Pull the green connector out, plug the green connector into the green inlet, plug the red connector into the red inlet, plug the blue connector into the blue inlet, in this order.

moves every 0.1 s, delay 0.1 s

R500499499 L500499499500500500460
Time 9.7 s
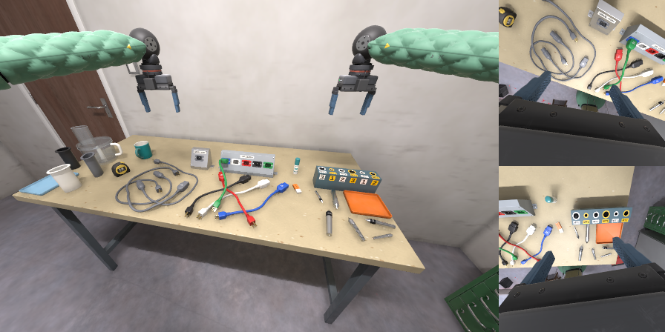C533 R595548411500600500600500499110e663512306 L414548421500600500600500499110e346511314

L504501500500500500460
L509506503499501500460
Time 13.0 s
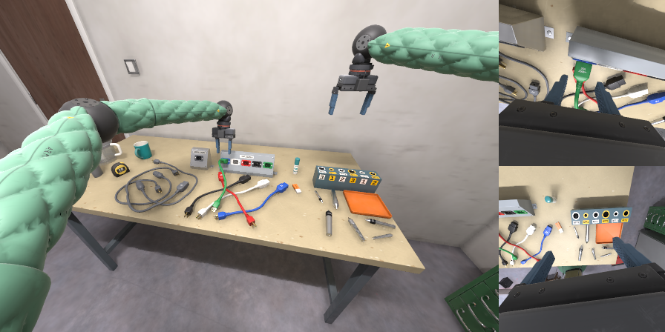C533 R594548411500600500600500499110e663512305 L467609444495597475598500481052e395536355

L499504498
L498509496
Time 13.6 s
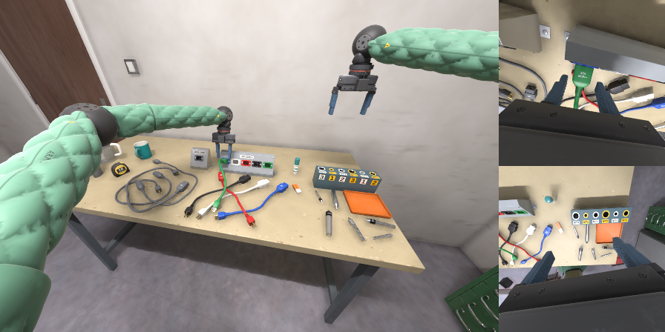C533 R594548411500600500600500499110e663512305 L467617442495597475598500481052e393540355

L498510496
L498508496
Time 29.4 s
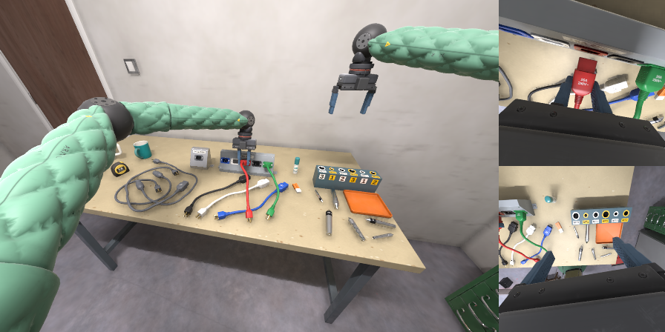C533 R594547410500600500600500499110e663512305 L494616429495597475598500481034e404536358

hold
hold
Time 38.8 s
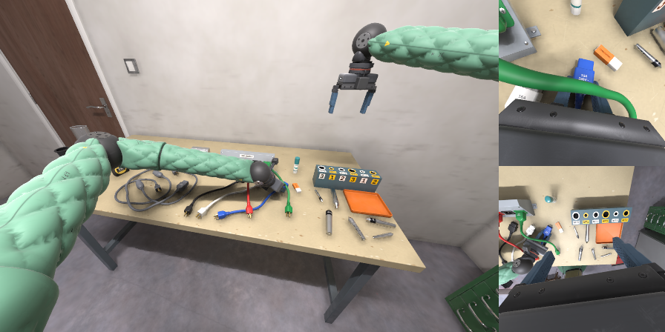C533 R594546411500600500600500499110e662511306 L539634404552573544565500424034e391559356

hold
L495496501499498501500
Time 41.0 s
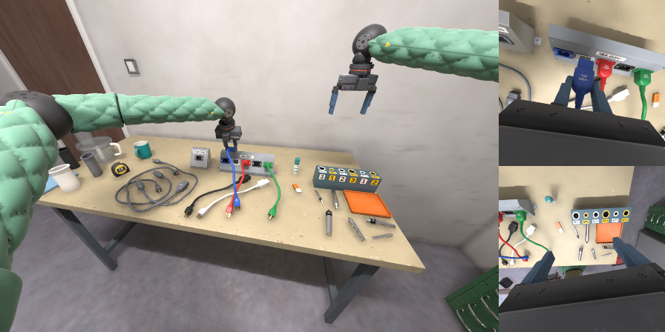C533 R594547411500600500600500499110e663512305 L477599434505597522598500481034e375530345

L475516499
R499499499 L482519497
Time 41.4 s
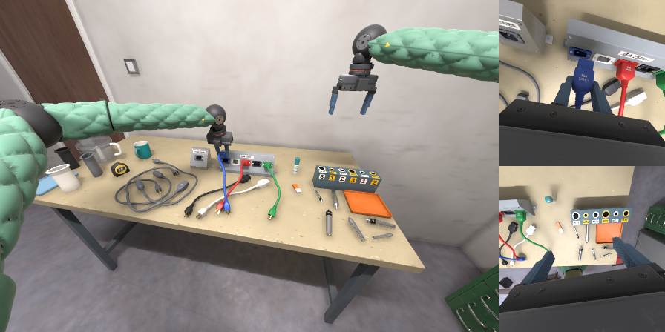C533 R594547411500600500600500499110e663512305 L468607434504598522598500481034e369534342

L493516498
L495514500
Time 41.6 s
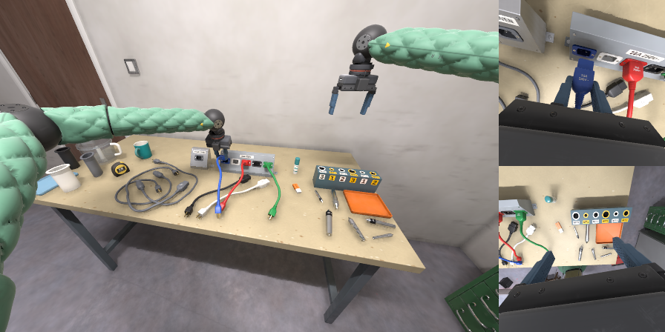C533 R594547411500600500600500499110e663512305 L466612433504598522598500481034e367537341

L496511502e507508506
L498507504
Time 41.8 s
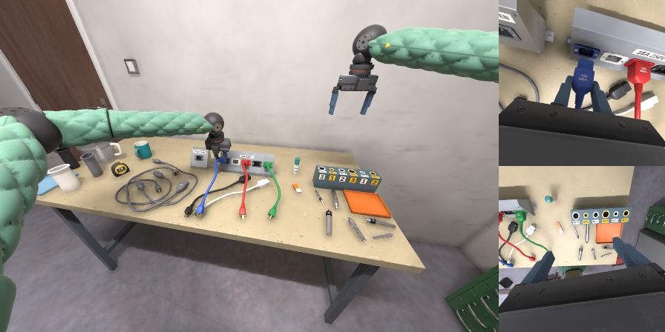C533 R595547411500600500600500499110e663512305 L465615434504598522598500481034e367538342

L500504504
L500502503
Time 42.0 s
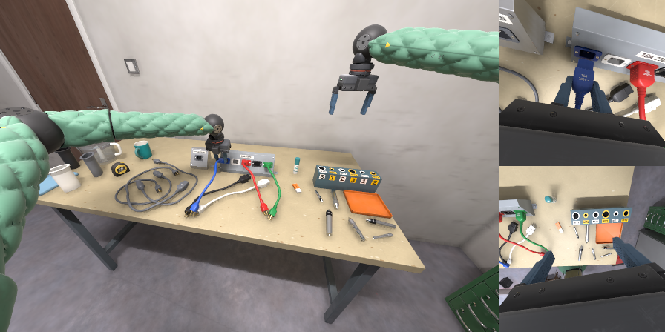C533 R595547411500600500600500499110e663512305 L465616435504598522598500481034e367538342

hold
L499498500
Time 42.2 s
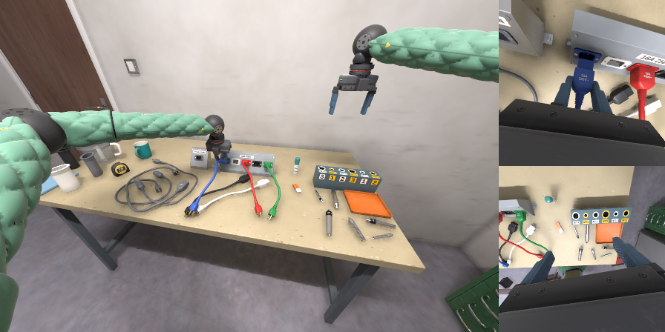C533 R595547411500600500600500499110e663512305 L466616436504598522598500481034e368539342

hold
hold
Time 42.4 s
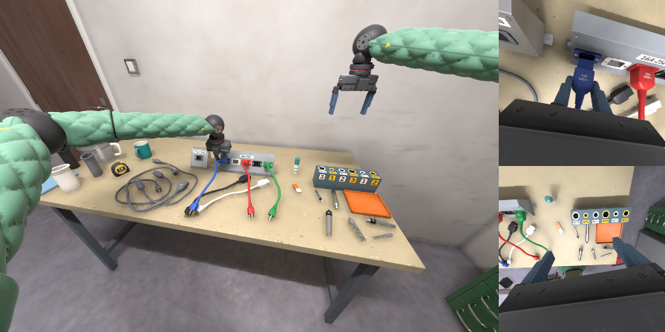C533 R595547411500600500600500499110e663512305 L466616436504598522598500481034e368539342

hold
hold
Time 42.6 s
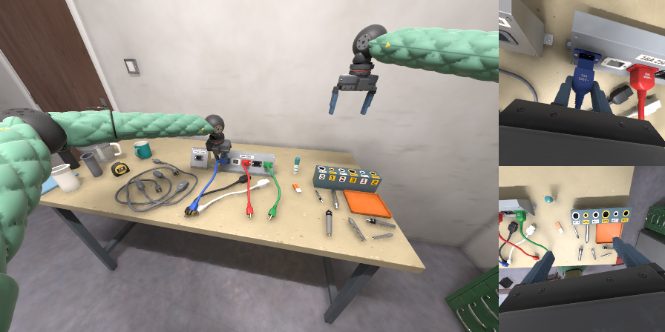C533 R595547411500600500600500499110e663512305 L466616436504598522598500481034e368539342

L500500500500499500500
L500501502
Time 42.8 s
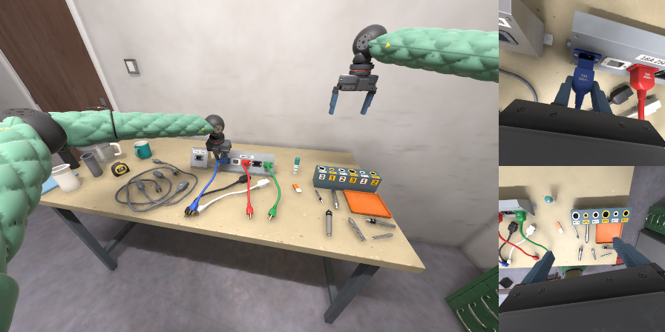C533 R595547411500600500600500499110e663512305 L466616436504598522598500481034e368539342

L501501503
L501501503
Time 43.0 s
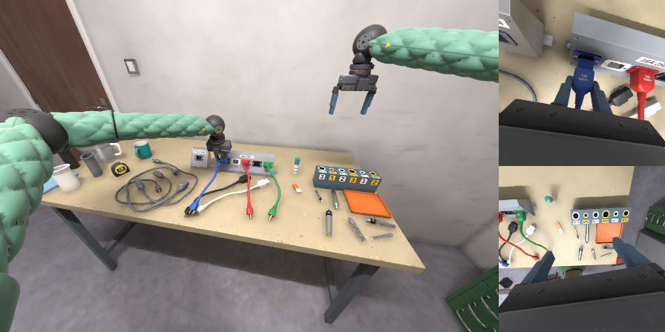C533 R594547411500600500600500499110e663512305 L466617437504598522598500482034e369540343

L500501503
L500501504
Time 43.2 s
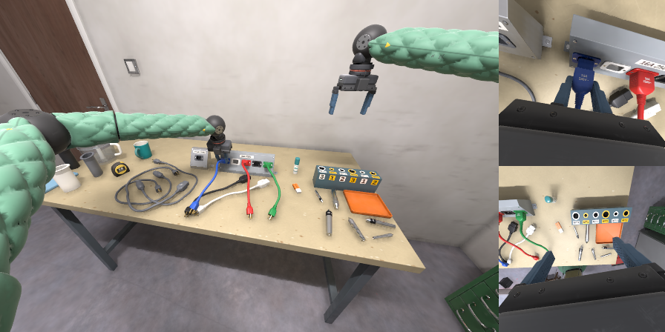C533 R594547411500600500600500499110e663512305 L466618438504598522598500482034e370540344

hold
hold
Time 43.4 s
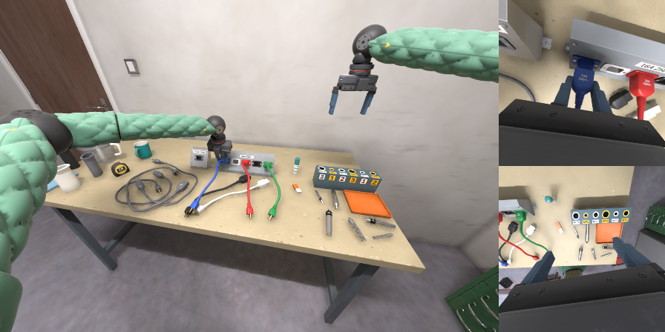C533 R594547411500600500600500499110e663512305 L466618439504598522598500482034e370540344

R499498499
hold
L499499499
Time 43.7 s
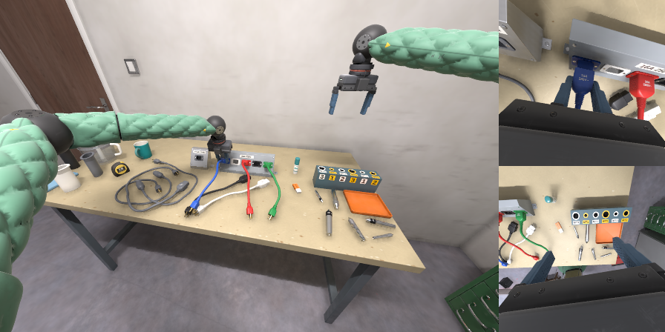C533 R594547411500600500600500499110e663512305 L466618439504597522598501482034e370540344

L499500501500500499500
L500501503
L500502504
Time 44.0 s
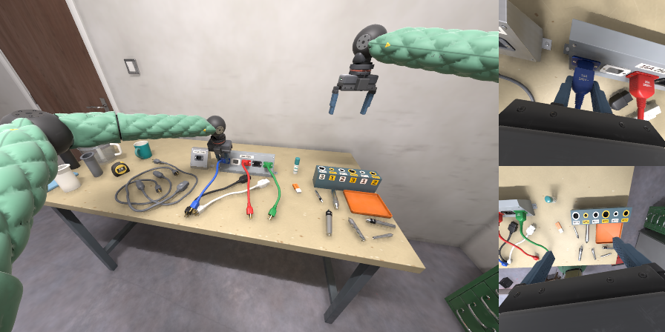C533 R594547411500600500600500499110e663512306 L466618439504597522598500482034e370541344

L500503506501500500500
L500503506
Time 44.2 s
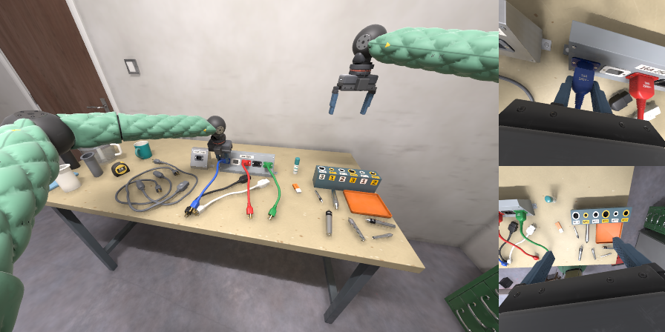C533 R594547411500600500600500499110e663512306 L467619440504597522598500482034e371541345

L500503506501500499500
L501503507
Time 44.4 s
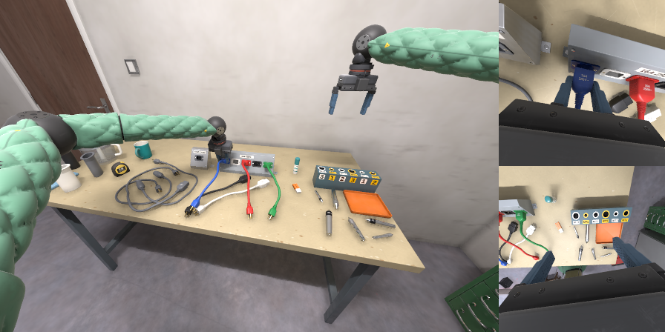C533 R594547411500600500600500499110e663512306 L467619441504597522598500481034e371541345

L501504508
hold
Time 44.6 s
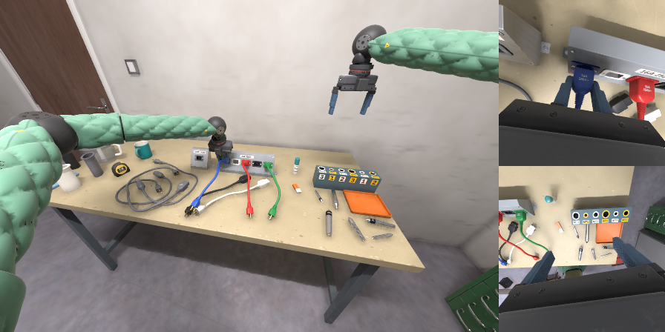C533 R594547411500600500600500499110e663512306 L467619442504597522598500481034e372542346

hold
L499500501
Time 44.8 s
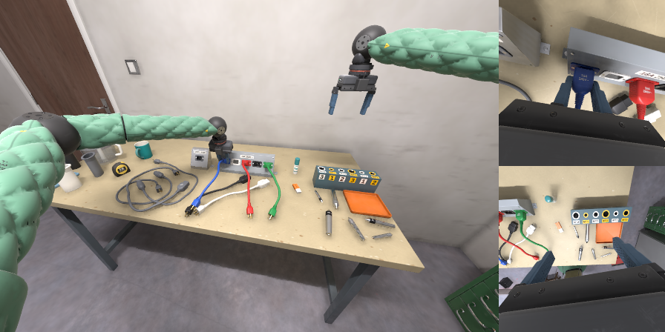C533 R595547411500600500600500499110e663512307 L467620443504598522598500481034e373542347

L499498497501500500500
L499497497
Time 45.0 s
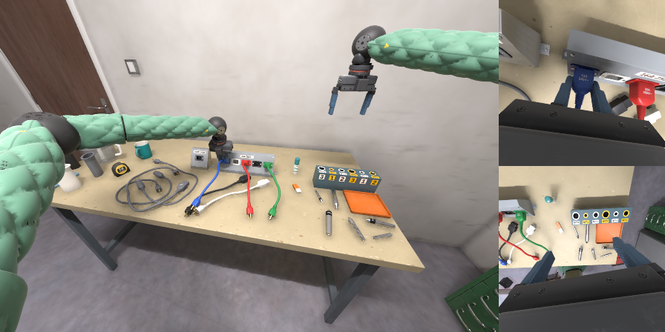C533 R595548411500600500600500499110e663512306 L467620442504597522598500481034e372542346

hold
hold
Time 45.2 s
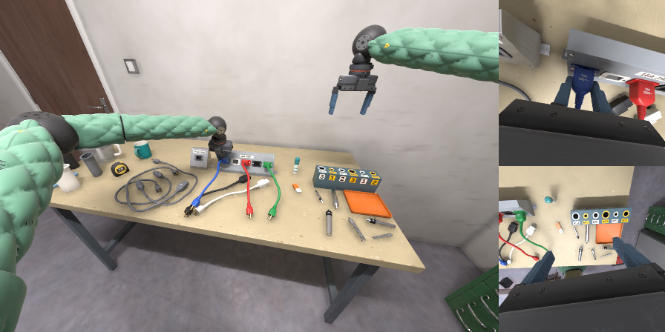C533 R594547411500600500600500499110e663512305 L467620442504597522598500481034e372542345

hold
L499498498500500500500
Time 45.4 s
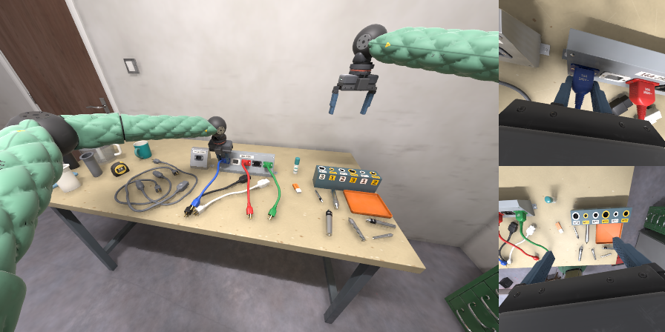C533 R595547411500600500600500499110e663512305 L467620442504597522598500481034e372542345

hold
hold
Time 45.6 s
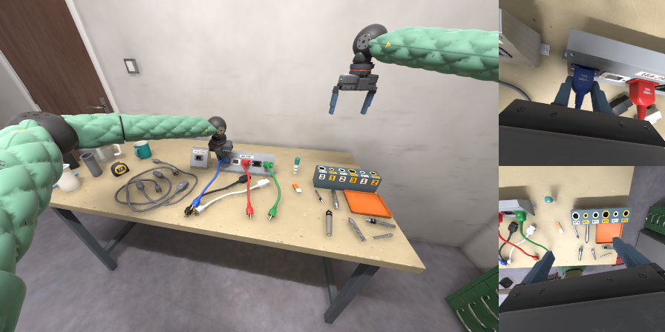C533 R594547410500600500600500499110e663512305 L467620442504597522598500481034e372542345

hold
L499498498500500500536
hold
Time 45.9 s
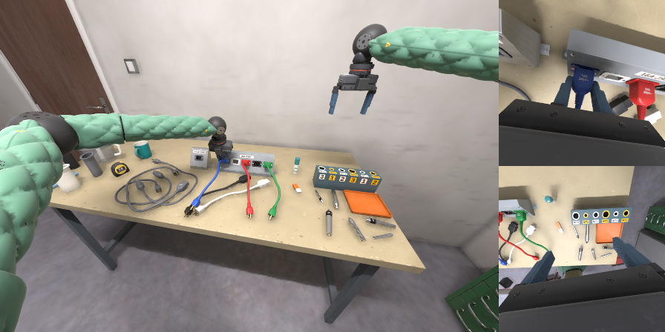C533 R594547410500600500600500499110e663512305 L467620442504597522598500481034e372542345

hold
L499498498
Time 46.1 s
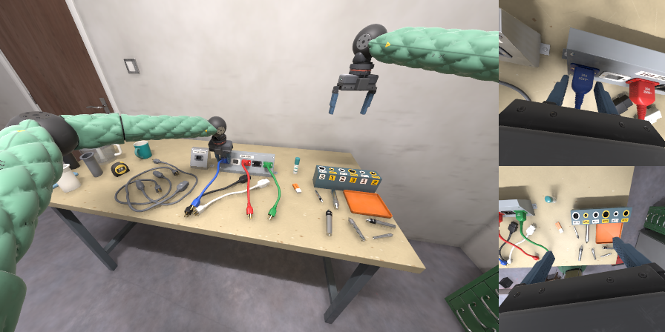C533 R594547410500600500600500499110e663512305 L467620442504597522598500481059e372542345

hold
L499499499500499499500
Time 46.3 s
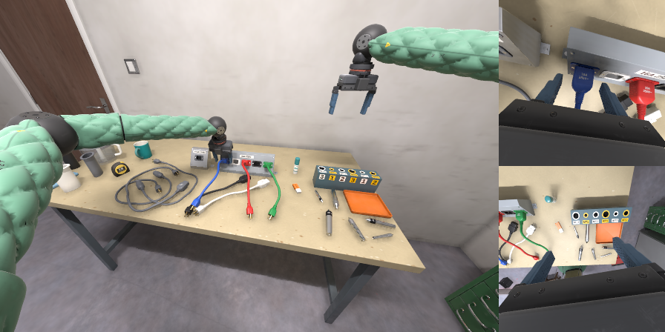C533 R594547411500600500600500499110e663512305 L467620442504597522598500481070e372542345

hold
L499495498
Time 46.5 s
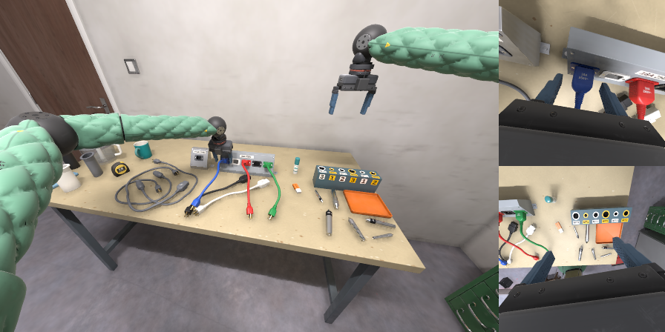C533 R594547411500600500600500499110e663512305 L467620442505597522598500482070e372542345

L499489497
L498483495
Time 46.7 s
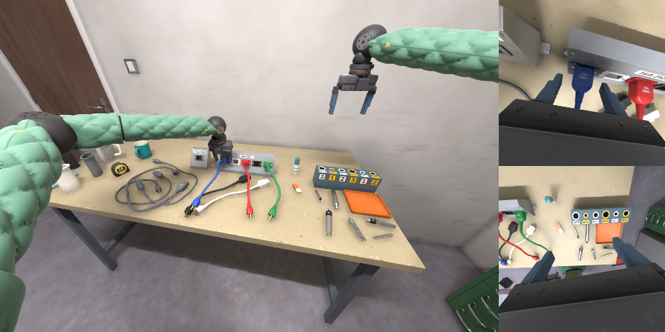C533 R594547411500600500600500499110e663512305 L467619441505597522598500482070e371542345

L497479494
L497473493
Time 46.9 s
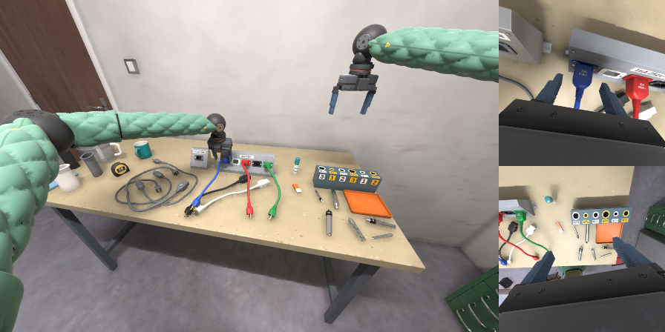C533 R594547411500600500600500499110e663512305 L466614440505597522598500482070e370539344

L498469491
L498463489
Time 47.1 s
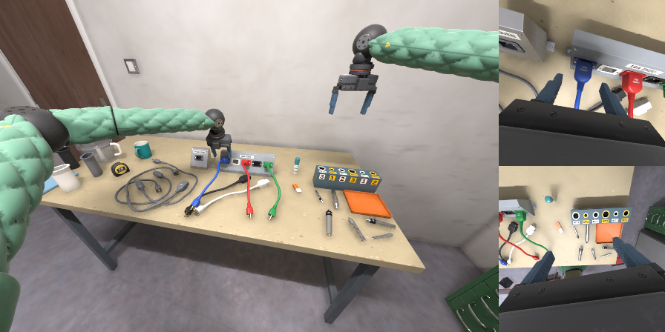C533 R594547411500600500600500499110e663512305 L466609439505597522598500482070e369538343

L497459488e499485496
L497459487e500483496
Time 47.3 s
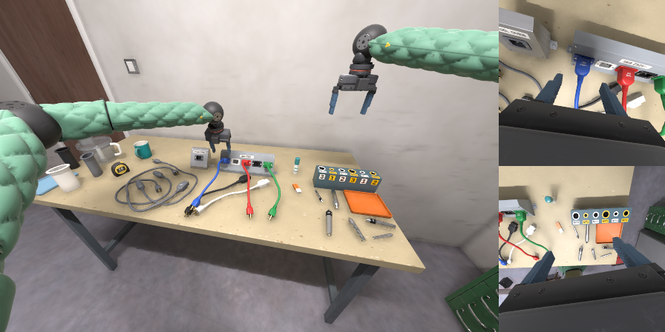C533 R594547411500600500600500499110e663512305 L466601437505597522598499482070e368535342

L497460487
L497465488
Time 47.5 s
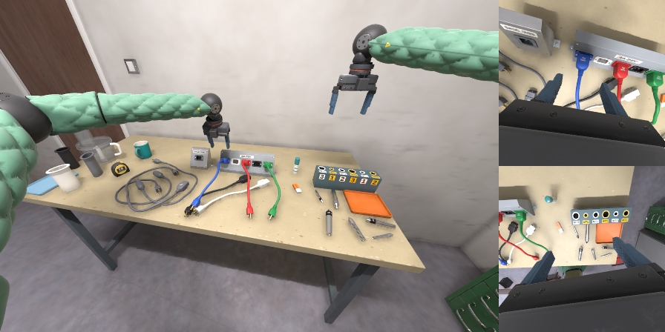C533 R594547411500600500600500499110e663512305 L465590434505597523598500482070e366528339

L497472490
L498478492
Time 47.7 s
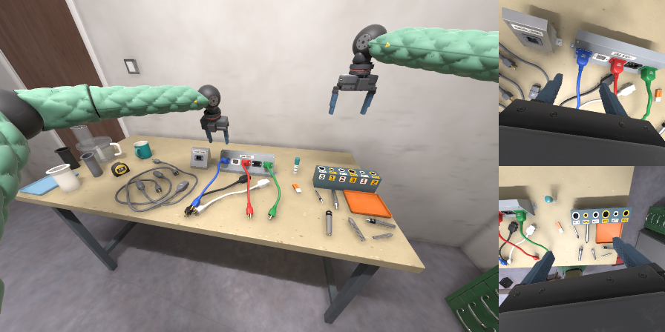C533 R594547411500600500600500499110e663512306 L465585432505597523598500482070e365526337

L498483494
L498490496
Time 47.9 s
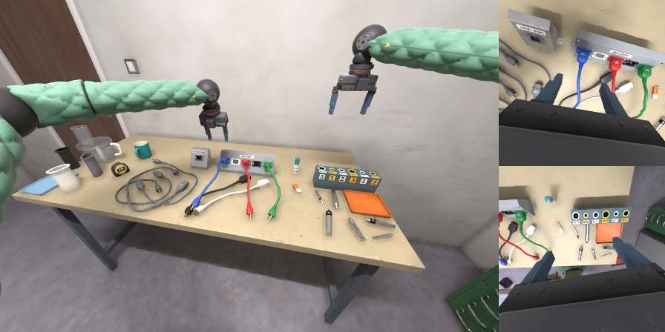C533 R594547411500600500600500499110e663512306 L465581430505597522598500482070e364525337

hold
hold
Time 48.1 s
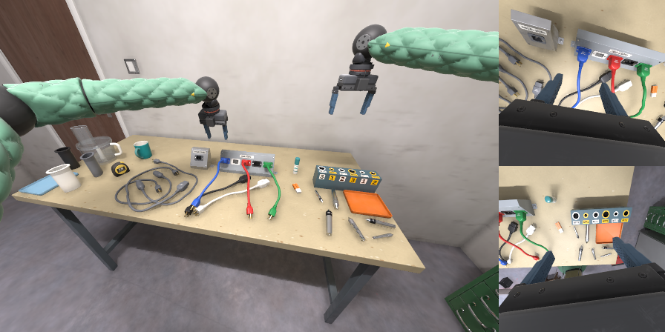C533 R594547411500600500600500499110e663512306 L465580430505597522598500482070e364524336

hold
hold
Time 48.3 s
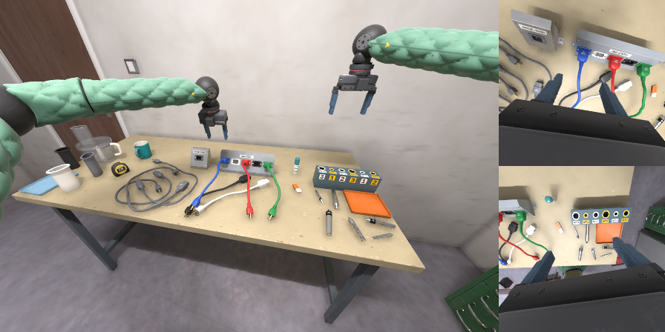C533 R594547411500600500600500499110e663512306 L465580430505597522598500482070e364524336

hold
hold
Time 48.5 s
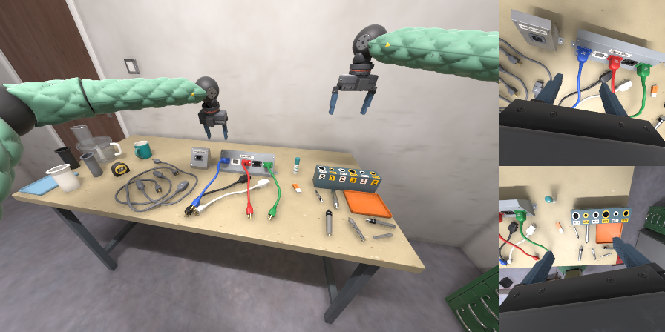C533 R594547411500600500600500499110e663512306 L465580430505597522598500482070e364524336

hold
hold
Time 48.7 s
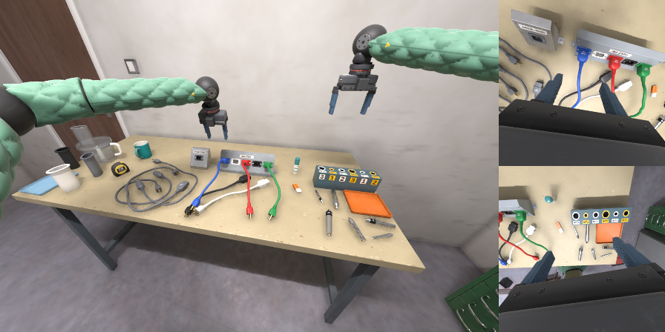C533 R594547411500600500600500499110e663512306 L465580430505597522598500482070e364524336

hold
hold
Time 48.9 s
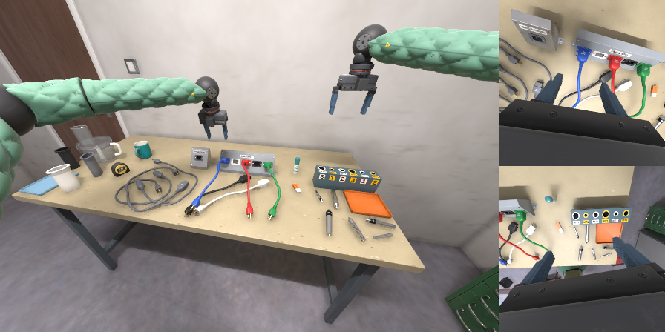C533 R594547411500600500600500499110e663512306 L465580430505597522598500482070e364524336

done
